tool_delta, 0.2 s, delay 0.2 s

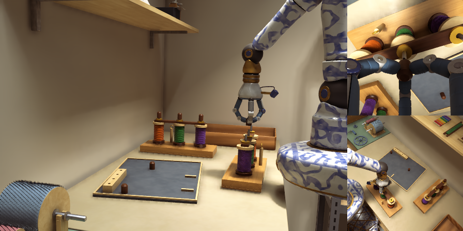R 281 207 1274, 0 100 0, -92 0 -39, 15, tips 0 -16 131, 13 8 132, -13 7 132. Base. Camera 1189, 0 14 99, 100 -2 0

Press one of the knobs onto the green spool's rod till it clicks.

R500499505501501500486t500512493i483491487m516491487 B500500500
